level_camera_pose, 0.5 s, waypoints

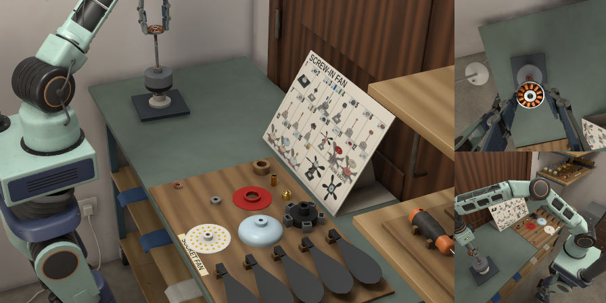R -226 833 1993, 1 100 0, 90 -1 44, 54. Base. Camera 1122, 0 54 84, 100 1 0
R444708748501600500590499544054 B500500500

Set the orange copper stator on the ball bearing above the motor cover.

R444710748501600500590499544045
